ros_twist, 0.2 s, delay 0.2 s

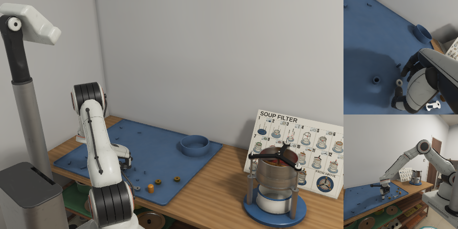R 445 510 11, 0 -1 -100, 98 -19 0, 18, tips 24 38 155, 24 95 157, 9 62 106, -14 57 94, -31 55 84. Base. Camera -442 -795 1036, 63 65 -42, 71 -71 -4

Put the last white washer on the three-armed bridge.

twist: {linear: {x: 0.000, y: 0.000, z: 0.000}, angular: {x: 0.00, y: 0.00, z: 0.00}}
gripper: {position: 0.013}
thumb: {thumb_x: 0.000, thumb_y: 0.028, thumb_z: 0.000}
index: {index_x: -0.001, index_y: -0.023, index_z: 0.000}
middle: {middle_x: 0.000, middle_y: 0.000, middle_z: 0.000}
ring: {ring_x: 0.000, ring_y: 0.000, ring_z: 0.000}
little: {little_x: 0.000, little_y: 0.000, little_z: 0.000}
cmd_vel: {linear: {x: 0.000, y: 0.000}, angular: {z: 0.00}}
